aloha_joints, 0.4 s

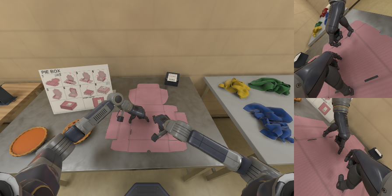R joints 56 45 -102 114 17 -63 40, 442 -64 29, 12 6 -99, 90 41 14, 29, tips 15 17 107, 16 77 107, 6 44 74, -10 40 66, -21 39 60. L joints 32 52 -72 76 78 -71 -53, 496 49 13, 0 -1 -100, -9 100 -1, 73, tips 15 14 121, 16 -104 124, 6 -44 74, -10 -40 66, -22 -39 60. Torso joints 549. Base. Head 0 45. Camera 113 0 613, 71 0 -71, 0 -100 0
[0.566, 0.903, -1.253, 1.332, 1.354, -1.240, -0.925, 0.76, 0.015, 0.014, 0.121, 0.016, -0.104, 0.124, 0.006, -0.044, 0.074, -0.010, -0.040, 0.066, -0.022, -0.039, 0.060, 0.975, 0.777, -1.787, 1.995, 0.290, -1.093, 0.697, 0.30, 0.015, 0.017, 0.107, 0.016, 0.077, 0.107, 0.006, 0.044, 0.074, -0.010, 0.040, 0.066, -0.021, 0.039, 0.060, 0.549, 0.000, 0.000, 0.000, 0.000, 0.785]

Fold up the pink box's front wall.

[0.561, 0.894, -1.261, 1.310, 1.352, -1.237, -0.950, 0.60, 0.011, 0.007, 0.122, 0.018, -0.091, 0.127, 0.006, -0.043, 0.075, -0.010, -0.040, 0.067, -0.022, -0.039, 0.060, 1.172, 0.737, -2.076, 2.183, 0.121, -1.163, 0.792, 0.30, 0.015, 0.016, 0.106, 0.016, 0.077, 0.107, 0.006, 0.044, 0.073, -0.010, 0.040, 0.066, -0.021, 0.039, 0.060, 0.548, 0.000, 0.000, 0.000, 0.001, 0.785]
